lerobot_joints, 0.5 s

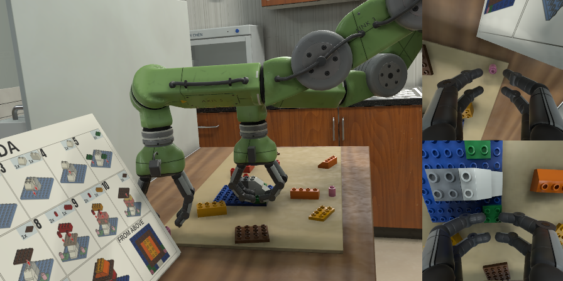R joints -35 27 1 70 139 121 -12, 484 81 22, -1 -1 -100, -100 -9 1, 19, tips 18 -18 131, 18 17 131, -18 11 129, -18 -11 129. L joints 6 33 15 42 145 110 -24, 626 257 45, 0 0 -100, 95 31 0, 34, tips 18 25 147, 18 -25 147, -18 -25 146, -18 24 147. Torso joints 772. Base. Camera 234 1015 366, 35 -92 -20, -94 -34 -8
{"right_j1.pos": -34.8, "right_j2.pos": 26.5, "right_j3.pos": 0.8, "right_j4.pos": 69.5, "right_j5.pos": 138.5, "right_j6.pos": 120.6, "right_j7.pos": -11.7, "right_grip.pos": 15, "right_thumb_x.pos": 18.4, "right_thumb_y.pos": -17.8, "right_thumb_z.pos": 131.3, "right_index_x.pos": 18.4, "right_index_y.pos": 17.3, "right_index_z.pos": 131.4, "right_middle_x.pos": -18.4, "right_middle_y.pos": 11.1, "right_middle_z.pos": 129.2, "right_ring_x.pos": -18.4, "right_ring_y.pos": -11.4, "right_ring_z.pos": 129.2, "left_j1.pos": 6.2, "left_j2.pos": 33.1, "left_j3.pos": 15.0, "left_j4.pos": 42.4, "left_j5.pos": 144.5, "left_j6.pos": 110.2, "left_j7.pos": -23.9, "left_grip.pos": 27, "left_thumb_x.pos": 18.5, "left_thumb_y.pos": 25.0, "left_thumb_z.pos": 146.7, "left_index_x.pos": 18.4, "left_index_y.pos": -24.9, "left_index_z.pos": 146.6, "left_middle_x.pos": -18.4, "left_middle_y.pos": -24.6, "left_middle_z.pos": 146.4, "left_ring_x.pos": -18.4, "left_ring_y.pos": 24.5, "left_ring_z.pos": 146.6, "t1.pos": 771.7, "forward.pos": 0.0, "left.pos": 0.0, "turn_left.pos": 0.0}

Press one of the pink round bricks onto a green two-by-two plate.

{"right_j1.pos": -34.8, "right_j2.pos": 26.1, "right_j3.pos": 1.4, "right_j4.pos": 70.2, "right_j5.pos": 137.7, "right_j6.pos": 122.0, "right_j7.pos": -12.5, "right_grip.pos": 28, "right_thumb_x.pos": 18.4, "right_thumb_y.pos": -26.0, "right_thumb_z.pos": 130.4, "right_index_x.pos": 18.4, "right_index_y.pos": 26.0, "right_index_z.pos": 130.4, "right_middle_x.pos": -18.4, "right_middle_y.pos": 24.4, "right_middle_z.pos": 130.3, "right_ring_x.pos": -18.4, "right_ring_y.pos": -24.7, "right_ring_z.pos": 130.3, "left_j1.pos": 6.2, "left_j2.pos": 34.2, "left_j3.pos": 12.8, "left_j4.pos": 41.2, "left_j5.pos": 146.2, "left_j6.pos": 106.7, "left_j7.pos": -22.2, "left_grip.pos": 27, "left_thumb_x.pos": 18.5, "left_thumb_y.pos": 25.2, "left_thumb_z.pos": 147.3, "left_index_x.pos": 18.4, "left_index_y.pos": -24.7, "left_index_z.pos": 146.7, "left_middle_x.pos": -18.4, "left_middle_y.pos": -24.4, "left_middle_z.pos": 146.5, "left_ring_x.pos": -18.4, "left_ring_y.pos": 24.8, "left_ring_z.pos": 146.7, "t1.pos": 771.7, "forward.pos": -0.1, "left.pos": 0.1, "turn_left.pos": 0.0}
